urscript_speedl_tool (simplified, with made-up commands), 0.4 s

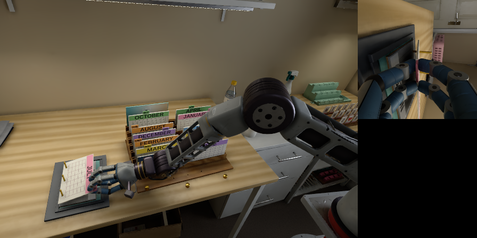R -229 602 421, -94 28 -21, -27 -96 -9, 0, tips 18 -6 146, 18 6 146, -18 6 146, -18 -6 146. Base. Camera 1458, 6 58 81, 100 -10 0

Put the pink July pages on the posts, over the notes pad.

speedl(in_tool([0.000, -0.005, 0.002, 0.00, 0.00, 0.00]), a=5)
rq_move(255)
set_thumb([0.000, -0.061, 0.032])
set_index([0.000, 0.085, 0.052])
set_middle([0.000, 0.083, 0.050])
set_ring([0.000, -0.083, 0.050])
set_base([0.000, 0.000, 0.000])
